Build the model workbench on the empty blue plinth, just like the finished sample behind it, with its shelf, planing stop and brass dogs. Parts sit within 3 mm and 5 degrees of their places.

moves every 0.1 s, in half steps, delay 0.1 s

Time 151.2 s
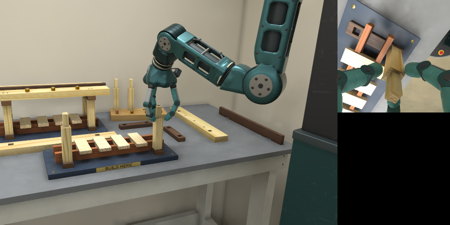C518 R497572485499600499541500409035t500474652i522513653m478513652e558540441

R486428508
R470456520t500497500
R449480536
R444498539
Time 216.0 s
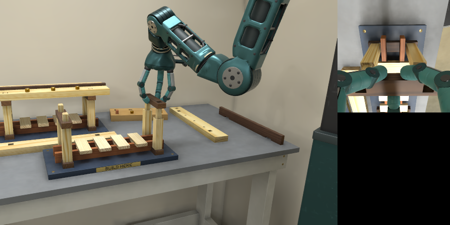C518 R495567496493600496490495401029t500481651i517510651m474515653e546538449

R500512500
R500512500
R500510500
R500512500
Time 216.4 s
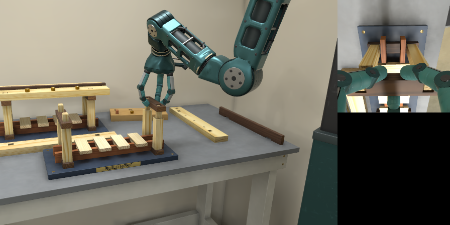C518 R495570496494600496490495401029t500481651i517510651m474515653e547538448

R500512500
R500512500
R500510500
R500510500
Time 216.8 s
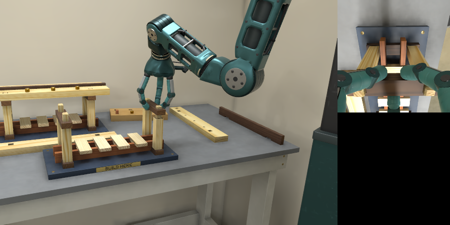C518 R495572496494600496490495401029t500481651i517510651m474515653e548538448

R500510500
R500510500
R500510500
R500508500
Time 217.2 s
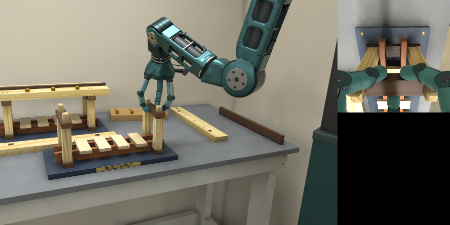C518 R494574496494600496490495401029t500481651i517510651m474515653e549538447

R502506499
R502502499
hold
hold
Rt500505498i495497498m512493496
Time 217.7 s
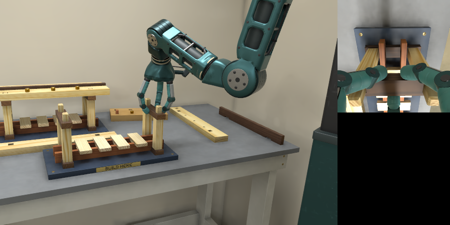C518 R495575496493600496490495401029t500481651i517510651m474515654e549539447

Rt500502499i498499499m504498499
Rt500499500i501500500m499500500
Rt500498500i501501500
Rt500497500i502501500m499500499
Rt500497500i503502500m499501499
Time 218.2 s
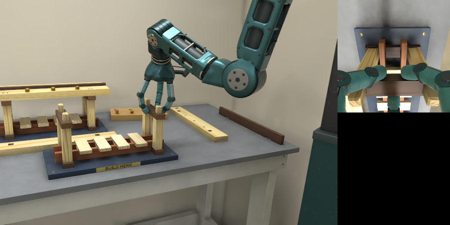C518 R495575496493600496490495401033t500479651i518510651m472516654e549539447

Rt500492500i507504500m496502499
Rt500490501i509505501m495503499
Rm498501500
Rm501499500
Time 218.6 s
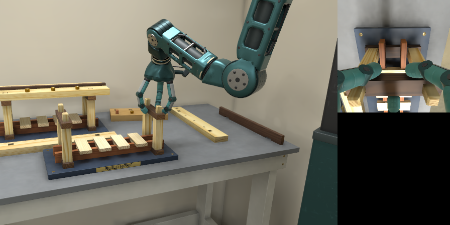C518 R495575496494600496490495401048t500470652i526515651m468519653e549539447

Rt500498500i502501501m504498500
Rt500499500i502501501
hold
hold
R500484500
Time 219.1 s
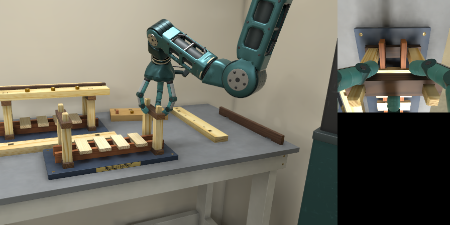C518 R495575496494600496490495401049t500468652i528516653m471517653e549539447

R498466501t500497500i503501500m498501500
R487448511t500491500i507504500m493504500
R476438522t500486500i512507500m488507500
R459440536t500483500i515509500m485508500
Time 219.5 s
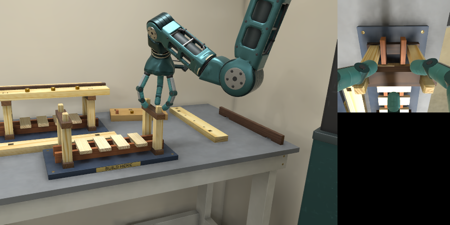C518 R493567498493600496490496401058t500462652i532519653m468519653e544537451

R451452543
R455468537
R470480524
R487488511
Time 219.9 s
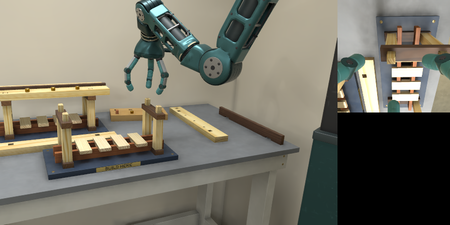C518 R484558505494600496490495401087t500448652i545526653m456526653e533532458

R497494503501498502500
hold
hold
B501500501
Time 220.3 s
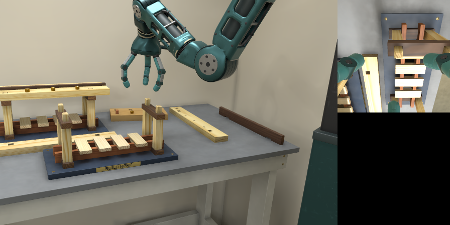C518 R483557506493600496491495401088t500448652i545526653m455526653e533532459

B505500509
B514500524
B524501541
R494504500 B532502556
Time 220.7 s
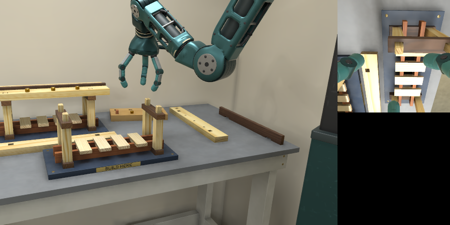C518 R478557504493600496495495400088t500448652i545526653m455526653e527532459

B538502565
R492502500 B541503569
B542503570
B538502566
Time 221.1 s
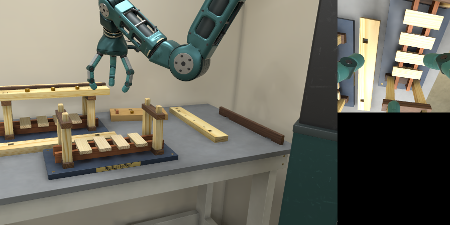C518 R451557494494600494514495401088t500448652i545526653m455526653e508532458

B533502555
B525501543
R506498500 B516501527
hold
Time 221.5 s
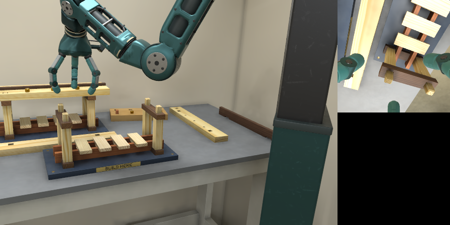C518 R431558481496600494529495404088t500448652i545526653m455526653e495532456

R508498503
hold
hold
hold
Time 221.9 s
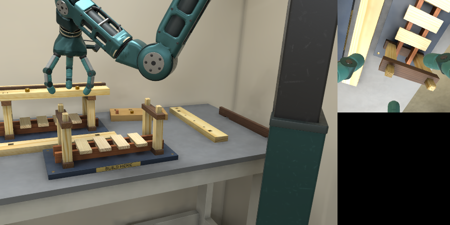C518 R432557481495600494529495404088t500448652i545526653m455526653e496532456

hold
R487514507500498498500
R481526516500494498500
R465544529498492496500
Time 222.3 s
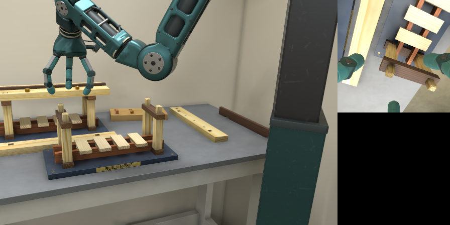C518 R430559482496600494530495405088t500448652i545526653m455526653e495532457

R451562540498488494500
R440580547499486492500
R440594547498486494500
R457596535500490496500
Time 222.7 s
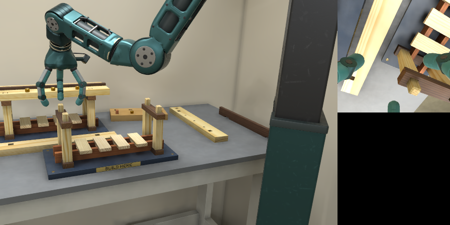C518 R420573490502600492538492408088t500448652i545526653m455526653e487526462

R476590518
R491568507500498502500
R498546502
R500522500
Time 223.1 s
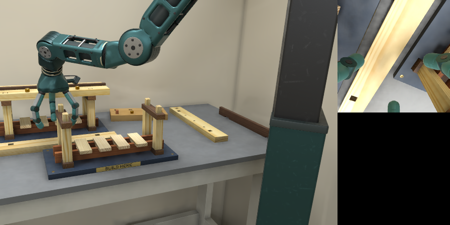C518 R416590494504600491541490410088t500448652i545526653m455526653e483524464

hold
hold
hold
R500516500502500500500
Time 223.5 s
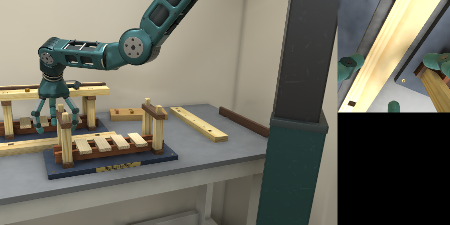C518 R416591494503600492541491409088t500448652i545526653m455526653e484524463

R502534500
R502548500
R500550500
R500546500
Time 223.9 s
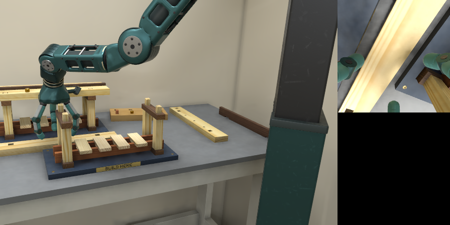C518 R416599494504600492542491409088t500448652i545526653m455526653e482523464

R500534500t500503500i498499500m502499500
R500518500t500509500i493496500m507496500
R500506500t500512500i490494500m510494500
Rt500499500i490494500m510494500
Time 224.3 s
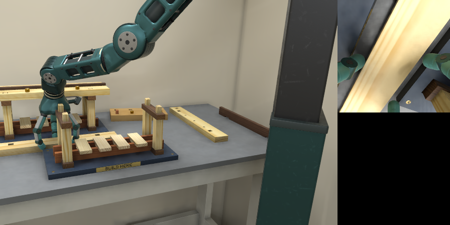C518 R416605494503600492542492409077t500453653i540523653m460523653e480521465

Ri489494500m510494500
Rt500505499i496498499m504497499
Rt500514498i491495497m509495497
Rt500520497i486492495m514492495
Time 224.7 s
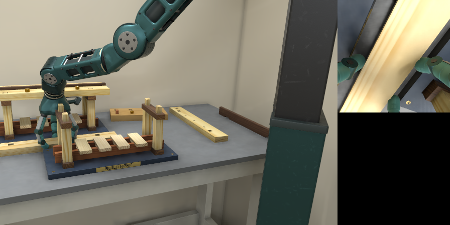C518 R416605494503600492542492409069t500450652i534520653m466520653e480521464

Rt500519497m515491495
hold
hold
R500482500i488493496
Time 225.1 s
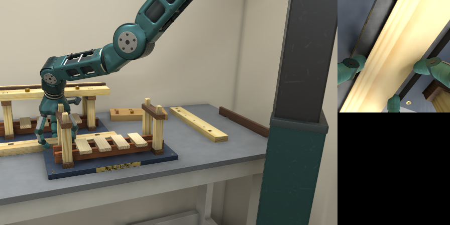C518 R416605494503600492542492409065t500451653i532518651m468518652e480521464

R500462500
R500430500
R502404500
R504384500
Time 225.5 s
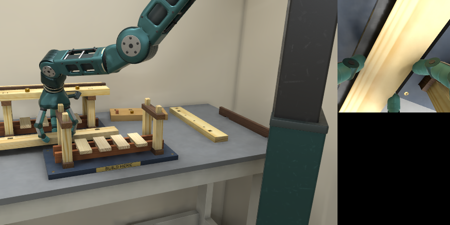C518 R416595494503600492541492409063t500451653i531518651m469518651e484525463

R510378499
R533384493
R561394489
R590416483502500498500
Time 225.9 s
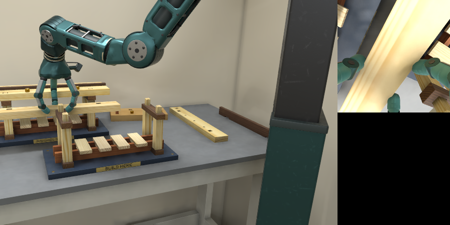C518 R420571493503600493541492409063t500451653i531518651m470517651e489528462

R608438479
R618456478
R618466480500500500500
R604474482
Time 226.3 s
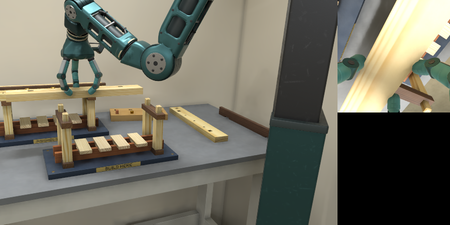C518 R445558488502600494542494409063t500450653i531518651m470517651e504535458

R584484485
R555500490
R531518494
R512526497
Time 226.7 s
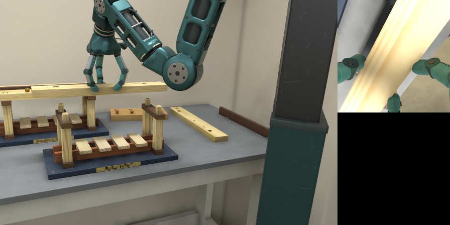C518 R458557486502600494542494409063t500450653i531518651m470517651e514538455

R504524498
R500514500
hold
hold
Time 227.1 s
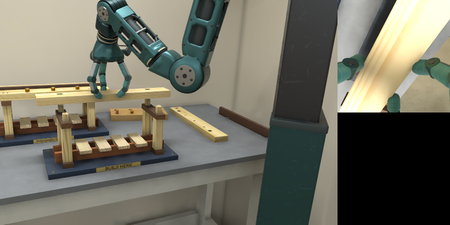C518 R459561486503600494542493409063t500450653i531518651m470517651e516539454

hold
R502500500504500500500
R502504500506500502500
R502508498506500502500i490493496m510493496
R502504498504500502500m510493496
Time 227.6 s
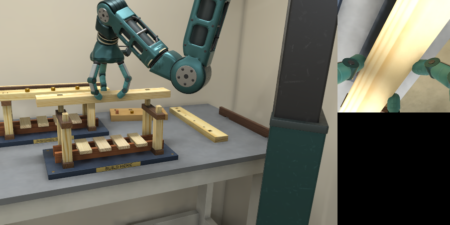C518 R459562486502600496542496409063t500450653i531518651m470517651e518539453

R502502500i490493497m510493496
R500502500t500520496i491493497m509493497
R500504500i491493497m509493497
R500504500i491493497m509493497
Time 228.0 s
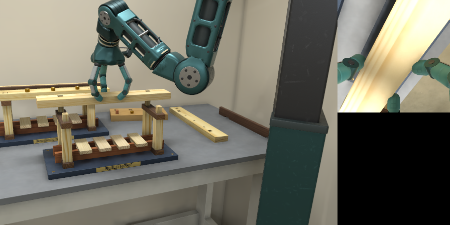C518 R459563486501600497542497409063t500450653i530517651m470517651e519539453

R500504500i491493497m509493497
R500506500i491493497m509493497
R500508500i491493497m509493497
R500510500i491493497m509493497
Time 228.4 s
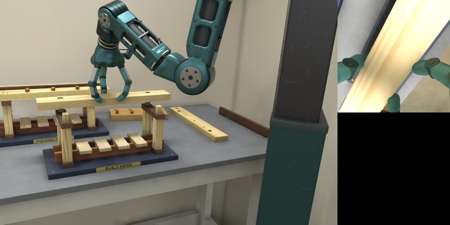C518 R459565486501600497542497409063t500450653i530517651m470517651e520539453

R500510500i491493497m509493497
R500510500i491493497m509493497
R502510500i491493497m509493497
R502510500i491493497m509493497
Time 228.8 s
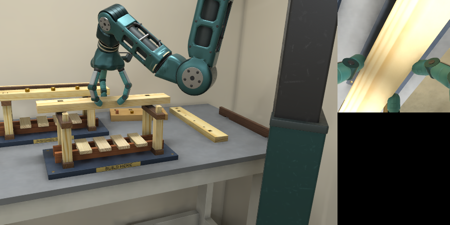C518 R459567486501600497542497409063t500450653i530517651m470517651e521539452

R500508500i491493497m509493497
R500504500i491493497m509493497
Ri491493497m509493497
Ri492492497m509493497
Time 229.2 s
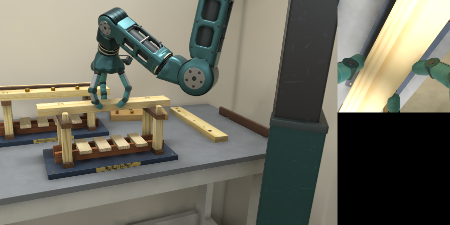C518 R459569486501600497542497409063t500450653i530517651m470517651e522540452

Ri492492497m509493497
Ri492492497m509493497
Ri492492497m509492497
R500500500t500513498i495495498m506495498
Rt500503500i499499500m501499500
Rt500499500i501500500m499500500
Rt500499500i501501500m499501500
Rt500499500i502501500m498501500
Rt500499500i503501500m497501500
Rt500495500i509505501m491505501
Rt500495500i514508501m486508501
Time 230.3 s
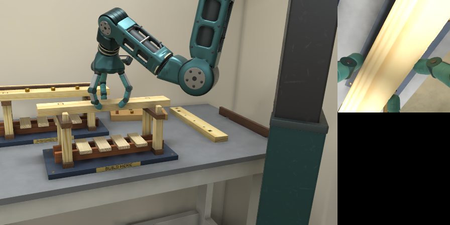C518 R459569486501600497542497409072t500446653i534520651m466520651e522540452

Rt500497500
Rt500501499i506503500m494504500
Rt500504499i501501500
Rt500505500
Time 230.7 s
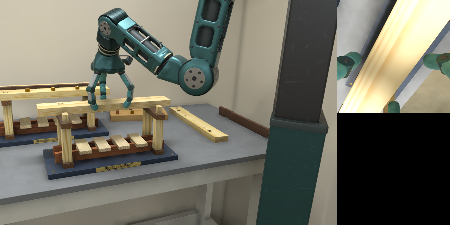C518 R459569486501600497542497409089t500445652i545526652m455526652e522540452

hold
hold
hold
R500482500
R502462502500502500500t500498500i502501501m498501501
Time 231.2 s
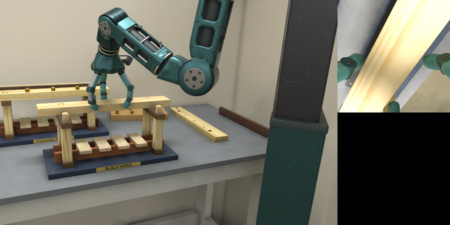C518 R459569486501600497542497409087t500448653i545526652m455526652e521540452

R506454519500508500500
R515462541500518500500t500498500i502501500m498501500
R524476574502534500500
R536492603502546498500
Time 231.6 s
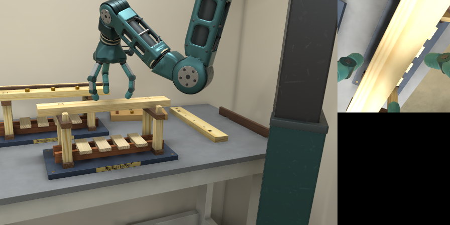C518 R461560491501600497533497406091t500446653i547527653m453527653e516539456

R544500620502554498500
R548504624502556498500
R558510621504558498500
R569520616504558500500
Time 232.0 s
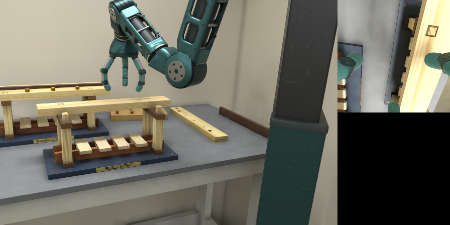C518 R470560516500600498496498400091t500446653i547527652m453527652e513536465

R580532605504556500500
R588538598504554500500
R593544588504552498500
R595548584502552498500
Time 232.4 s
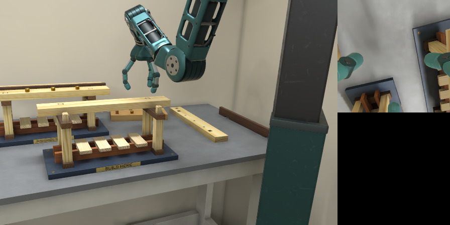C518 R487567537499600499457499410092t500446653i547527652m453527652e515535473

R598554578502550498500
R600556574502550498500
R603558569502548498500
R601558567502546500500
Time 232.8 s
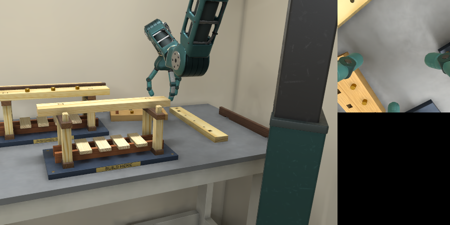C518 R508578553500600499428499431092t500446653i547527652m453527652e519532483

R596556558502544500500
R586550551502538498500
R565538537502528498500
R540526523502518498500
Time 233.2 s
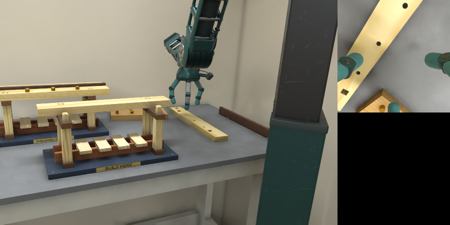C518 R528589566499600499410499457092t500446653i547527652m453527652e524527493

R519512510
R506504502
hold
hold
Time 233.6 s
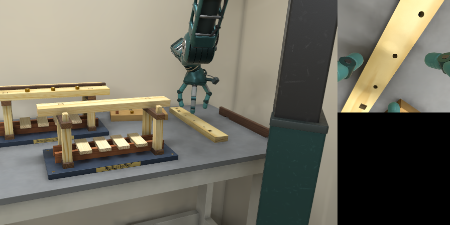C518 R531591567500600500408500460092t500446653i547527652m453527652e524526495

R498516500
R498536500
R500550498
R500552500
